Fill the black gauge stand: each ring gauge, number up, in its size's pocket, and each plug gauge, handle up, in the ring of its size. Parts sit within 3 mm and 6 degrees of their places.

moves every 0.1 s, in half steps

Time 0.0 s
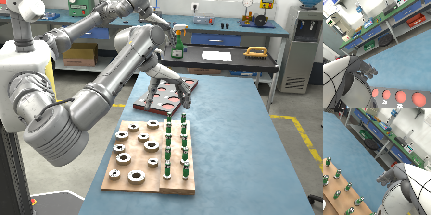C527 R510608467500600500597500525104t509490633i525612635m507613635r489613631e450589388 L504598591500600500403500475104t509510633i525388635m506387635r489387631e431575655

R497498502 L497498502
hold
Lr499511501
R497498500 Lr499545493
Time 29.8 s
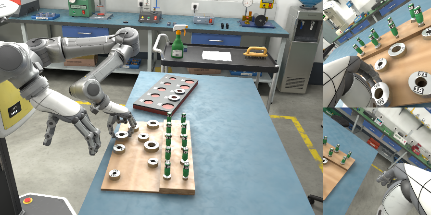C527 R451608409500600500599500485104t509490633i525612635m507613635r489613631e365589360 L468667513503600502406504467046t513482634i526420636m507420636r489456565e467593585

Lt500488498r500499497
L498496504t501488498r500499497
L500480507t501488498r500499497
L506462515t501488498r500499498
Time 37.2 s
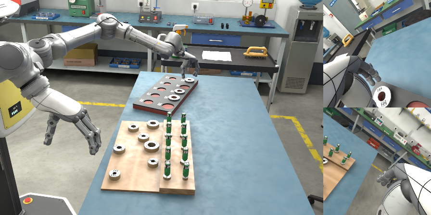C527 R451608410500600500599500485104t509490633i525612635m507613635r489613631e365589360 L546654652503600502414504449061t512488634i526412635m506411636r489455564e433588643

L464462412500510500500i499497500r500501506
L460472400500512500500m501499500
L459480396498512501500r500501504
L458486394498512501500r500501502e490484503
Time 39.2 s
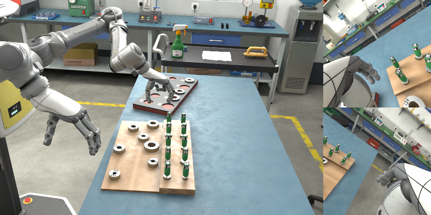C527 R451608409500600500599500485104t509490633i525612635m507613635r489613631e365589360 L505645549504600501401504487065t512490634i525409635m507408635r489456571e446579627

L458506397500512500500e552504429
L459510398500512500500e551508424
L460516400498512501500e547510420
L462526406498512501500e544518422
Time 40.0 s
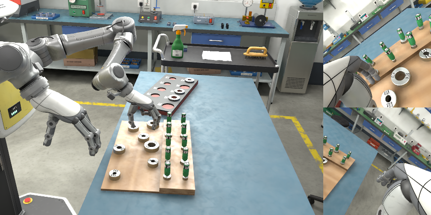C527 R451608409500600500599500485104t509490633i525612635m507613635r489613631e365589360 L490656511504600501400504502065t512490634i525409635m507408635r489456571e462585599

L497510500
hold
hold
hold
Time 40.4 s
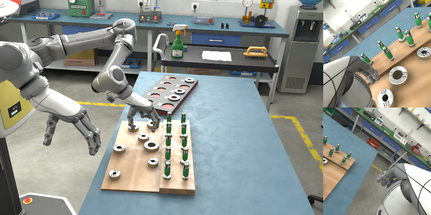C527 R451608409500600500599500485104t509490633i525612635m507613635r489613631e365589360 L489658511504600500400504502065t512490634i525409635m507408635r489456571e463586599

hold
L499498506
hold
hold
L500500503
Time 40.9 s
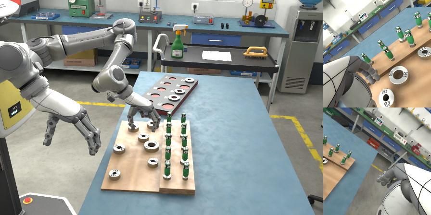C527 R451608409500600500599500485104t509490633i525612635m507613635r489613631e365589360 L489658511504600500400504502065t512490634i525409635m507408635r489456571e462586599

hold
hold
L498512501t501497500i500503500m500503500
L498526501t501493500i500507500m500507500
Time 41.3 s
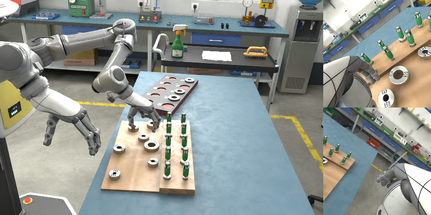C527 R451608409500600500599500485104t509490633i525612635m507613635r489613631e365589360 L490659511504600500400504502064t512490634i525409635m507409635r489456571e463587599

L498534501t502490500i500510500m500509500
L500532503t502489500i500510500m500510500
L498526501t502490500i500510500m500511500
L498518501t501497500i500505500m500505500
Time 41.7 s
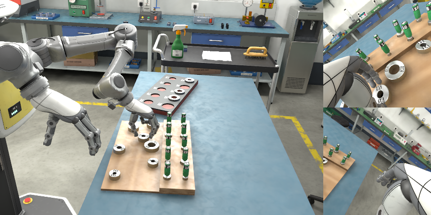C527 R451608409500600500599500485104t509490633i525612635m507613635r489613631e365589360 L490665511504600500400504502040t514478634i525422635m507421635r489456571e464592598

Lt500502500i500501500m499500500
Lt500497499i500501499m500502499
Lt501491499i500503500m500504499r500500497
Lt501488498i500504499m500505499
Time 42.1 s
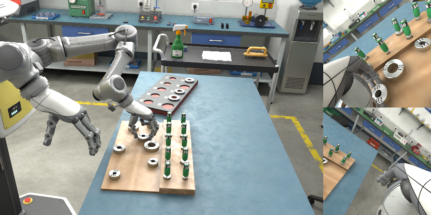C527 R451608409500600500599500485104t509490633i525612635m507613635r489613631e365589360 L490667511504600500400504502040t514478634i526423635m507422635r489456571e464593598

Lt501489498r500500497
Lt501489498i499506499m500507498r500500497
Lt501489498r500500497
L500496503t501489498r500500497
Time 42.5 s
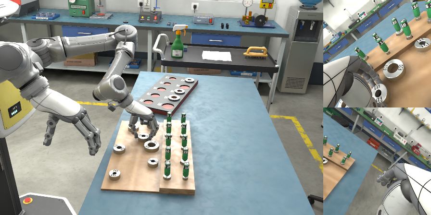C527 R451608409500600500599500485104t509490633i525612635m507613635r489613631e365589360 L490667511504600500400504502038t514477634i526424635m507422635r489456565e464593598

L500482510t501489498r500499497
L501464522500498500500t501489498r500499497e490472520
L505454554500492500500t501489498r500499497e478464544
L509458588500488500500t501489498r500499498e464468572
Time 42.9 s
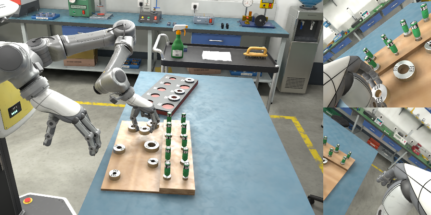C527 R451608409500600500599500485104t509490633i525612635m507613635r489613631e365589360 L491660518504600500400504499038t514477634i526424635m507422635r489455562e461588603

L513466610500486500500t501489498e453476590
L515476616500486500500t501489498r500498499e447482592
L516484618500484500500t501489498e443486588
L515486616500484500500t501489498e440490583
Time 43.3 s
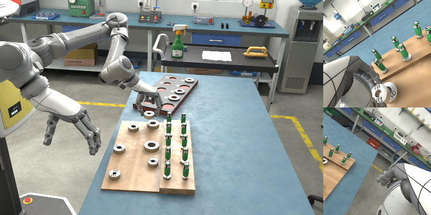C527 R451608409500600500599500485104t509490633i525612635m507613635r489613631e365589360 L495656542504600500401504488038t514477634i526424635m507422635r489453560e450584622

L515490616500484500500t501489498e436492578
L516492618500484500500t501489498e434494569
L516494618500484500500t501489498e432492566
L514494619502484499500t501489498e433494558
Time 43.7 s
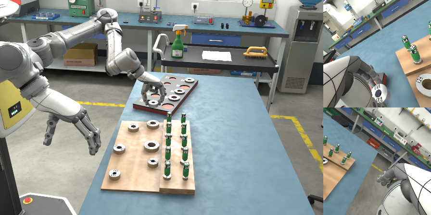C527 R451608409500600500599500485104t509490633i525612635m507613635r489613631e365589360 L498655567504600500403503477038t514477634i526424635m507422635r489453560e436582638

L514496619503484500500t501489498e437496550
L515496616503484500500t501489498e438496547
L516496615500484500500t501489498e440496540
L515496616500484500500t501489498e440496537
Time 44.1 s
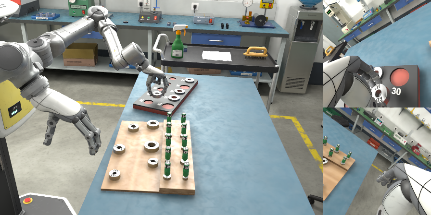C527 R451608409500600500599500485104t509490633i525612635m507613635r489613631e365589360 L502654591503600501406503466038t514477634i526424635m507422635r489453560e422581649

L515498616502486499500t501489498e447496530
L515498616502486499500t501489498
L515496614502484499500t501489498
L513496608500486500500t501489498
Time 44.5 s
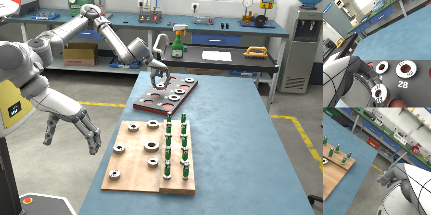C527 R451608410500600500599500485104t509490633i525612635m507613635r489613631e365589360 L506654615503600502410503456038t514477634i526424635m507422635r489453560e412581654

L512496589502490499500t501489498
L506496565502494499500t501489498
L502496533t501489498
Lt501489498
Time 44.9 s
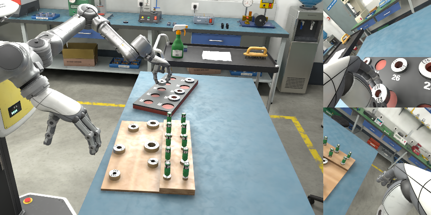C527 R451608410500600500599500485104t509490633i525612635m507613635r489613631e365589360 L508654627503600502412503453038t514477634i526424635m507422635r489453560e407581656

Lt501489498
Lt501489498
Lt501489498
Lt501489498
L498498497t501489498
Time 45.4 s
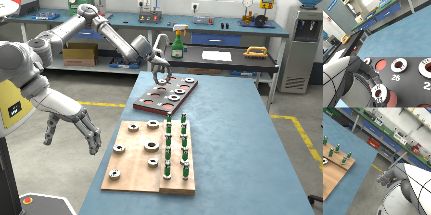C527 R451608410500600500599500485104t509490633i525612635m507613635r489613631e365589360 L508654627503600502412504453038t514477634i526424635m507422635r489453560e407581656

Lt501489498
L498496497t501489498
Lt501489498
Lt501489498
Lt501489498
L497504500499500498500t501489498
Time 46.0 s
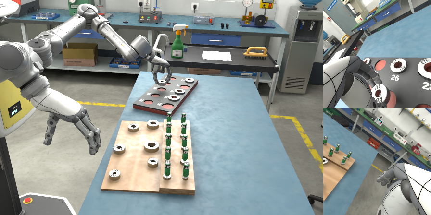C527 R451608410500600500599500485104t509490633i525612635m507613635r489613631e365589360 L508654626503600502412504453038t514477634i526424635m507422635r489453560e407581656

L497514500497500500500t501489498
L497522500t501489498
L497524500t501489498
L499520498499500498500t501489498
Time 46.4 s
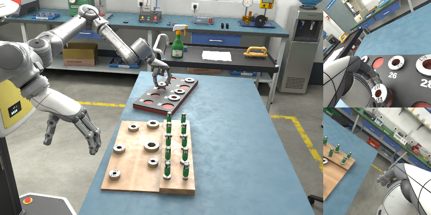C527 R451608410500600500599500485104t509490633i525612635m507613635r489613631e365589360 L507659626503600501412503453038t514477634i526424635m507422635r489453560e408582656

L497516500t501489498
L497510500t501489498
L497506500t501489498
L499502498t501489498
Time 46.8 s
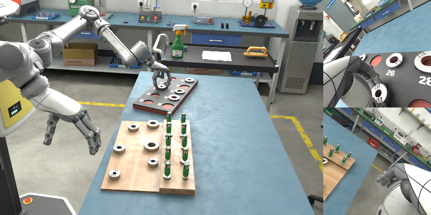C527 R451608410500600500599500485104t509490633i525612635m507613635r489613631e365589360 L507662626504600500412503453038t514477634i526424635m507422635r489453560e409583656

L500500500t501489498
Lt501489498
L497498500t501489498m500506499
Lt501489498
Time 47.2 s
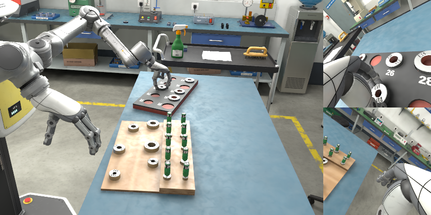C527 R451608410500600500599500485104t509490633i525612635m507613635r489613631e365589360 L508662626504600500412503453038t514477634i526424635m507422635r489453560e409583656

Lt500495499i500503499m500503499
Lt500501500i500501500m500500499
L497496500i500499500
Lm500499500
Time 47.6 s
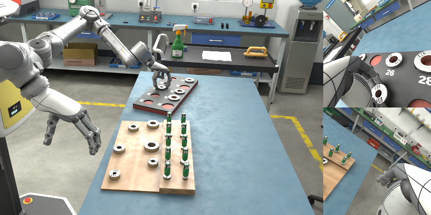C527 R451608410500600500599500485104t509490633i525612635m507613635r489613631e365589360 L507662626503600500412503453040t514479634i526423636m507421635r489453560e409583656

L498488501t500501500i500499500m500499500
L498476501i500498500m500498500
L494470485t499505500i500495500m500495500
L486474458t499508500i500490500m500492500r500502505
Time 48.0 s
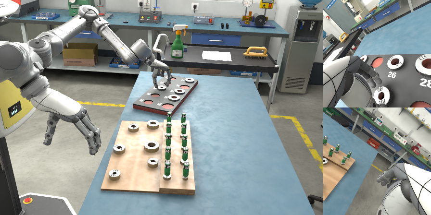C527 R451608410500600500599500485104t509490633i525612635m507613635r489613631e365589360 L507659625504600500412503453045t514480634i526420636m507418635r489453560e408582656

L477482430t498510500i500489500m500490500e520494490
L473488410500502500500t499506500i500492500r500501506e529494486
L470490397r500501506e540496480
L469494396501502502500t500501500
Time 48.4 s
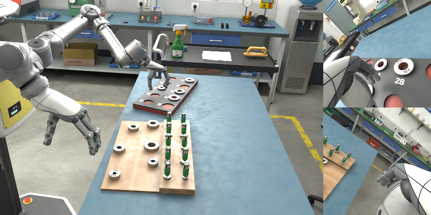C527 R451608410500600500599500485104t509490633i525612635m507613635r489613631e365589360 L502656608504600501411504454064t512489634i526409636m507409635r489455568e413581654

L468496397501502502500r500501503
L468498397r500501502
L468498397498504501500
L468498397e566500455
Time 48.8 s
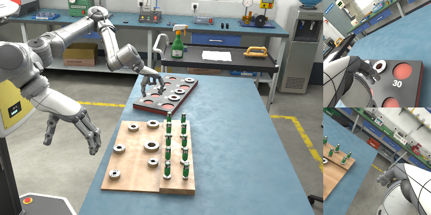C527 R451608409500600500599500485104t509490633i525612635m507613635r489613631e365589360 L495656586504600501411504455065t512490634i526409636m507409635r489457571e424582648

L468498397e572498446
L469498396501502502500e577500440
L468500397501504502500e577504432
L468500397e575502426
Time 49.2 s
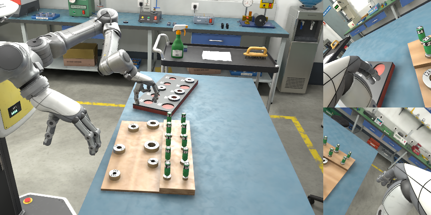C527 R451608409500600500599500485104t509490633i525612635m507613635r489613631e365589360 L489655565503600501410504457065t512490634i526409636m507409635r489457571e439582636

L468500397500502500500e575506416
L468500397500502500500e572504409
L469502398e566506408
L470504403500502500500e558504401
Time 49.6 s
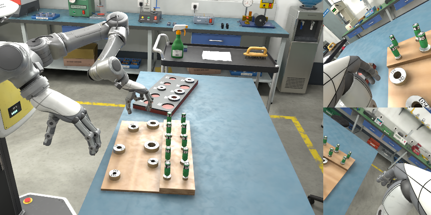C527 R451608409500600500599500485104t509490633i525612635m507613635r489613631e365589360 L482656543504600502409504458065t512490634i526409636m507409635r489457571e453583617

L473506418e547504412
L479508438498502501500
L488506464498502501500
L493504488
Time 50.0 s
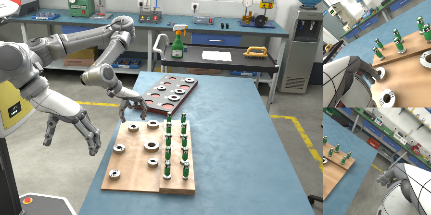C527 R451608409500600500599500485104t509490633i525612635m507613635r489613631e365589360 L478658529503600502409504459065t512490634i526409636m507409635r489457571e461584603

L497500500
hold
hold
hold
hold
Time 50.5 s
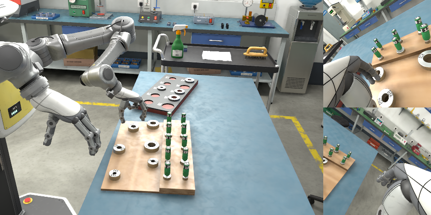C527 R451608409500600500599500485104t509490633i525612635m507613635r489613631e365589360 L478658528503600501409504459065t512490634i526409636m507409635r489457571e461584603

L499498506
hold
hold
hold
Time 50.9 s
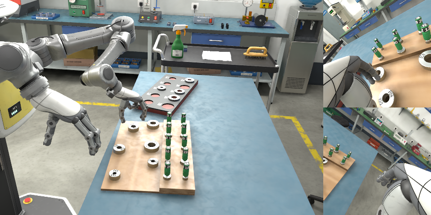C527 R451608409500600500599500485104t509490633i525612635m507613635r489613631e365589360 L478658529503600501409504459065t512490634i526409636m507409635r489457571e461584603

L500514503t501496500i500503500m499503500
L500528503t501493500i500507500m499507500
L500534503t502490500i500510500m500510500
L498532501t502490500i500510500m500511500
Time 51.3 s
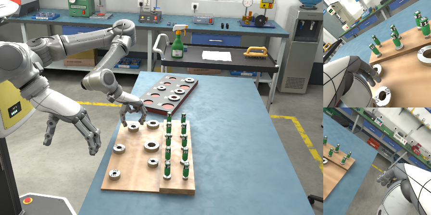C527 R451608409500600500599500485104t509490633i525612635m507613635r489613631e365589360 L478663529503600502409504459048t513482634i526418636m507417635r489457571e461588603

L498526501t502490500i500505500m500510500
L497518502t500498500i500506500m500505500
L497510502t500502500i500501500m501500500
Lt500497499i499503499m500502499r500500499
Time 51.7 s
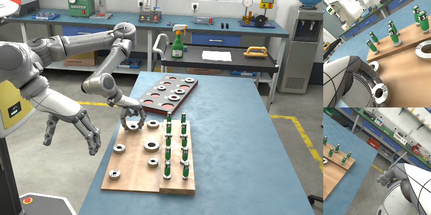C527 R451608409500600500599500485104t509490633i525612635m507613635r489613631e365589360 L478667529503600501409504459040t514479634i526422636m507422635r489457571e462591602

Lt501491499i499504499m500503499r500500497
Lt500490499i499505499m499504499
Lt500490498m500504499r500500497
Lt500491499i500507499m500506499r500500497
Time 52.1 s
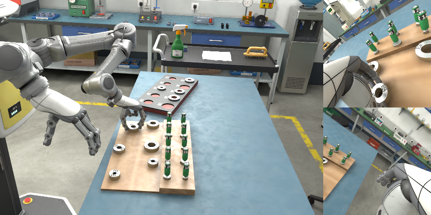C527 R451608409500600500599500485104t509490633i525612635m507613635r489613631e365589360 L478667529503600501409504459038t514477634i525422635m507423635r489457568e462591602

Lt500493499i500506499m500505499r500500497
L500496503t500493499m500504499r500500497
L499482506t500492498r500499497
L501464514t500492498i499504499r500499497e489470516
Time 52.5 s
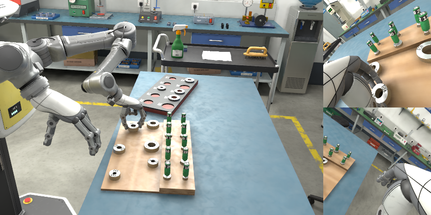C527 R451608409500600500599500485104t509490633i525612635m507613635r489613631e365589360 L478666529503600501409504459038t514478634i526423635m507424635r489456564e462591603

L507452540500502500500t500491498e474460542
L513450568500504500500t500491499r500499498e456460575
L517460592500506500500t500491499
L521472604500506500500t500490499i500505500m500504499r500499499
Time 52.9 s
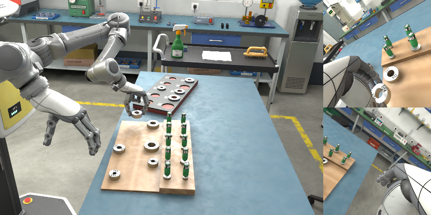C527 R451608409500600500599500485104t509490633i525612635m507613635r489613631e365589360 L482656544503600501407503462038t514478634i526423635m507424635r489455561e454583617

L523484608500504500500t500489498i500506499m500505499r500499499
L523490608500504500500t500489498
L522492606502504499500t500489498e418492584
L520496607502504499500t500489498i499506499e415490576
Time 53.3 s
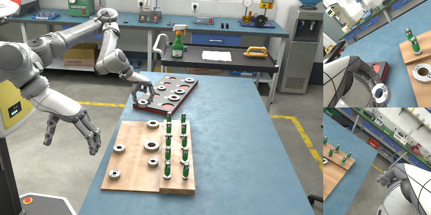C527 R451608409500600500599500485104t509490633i525612635m507613635r489613631e365589360 L486655564503600502406503465037t514477634i526424635m507424635r489454561e437582638

L521496604499506498500t500489498r500499500
L519498598t500489498
L514498579500502500500t500489498
L510498557502502499500t500489498
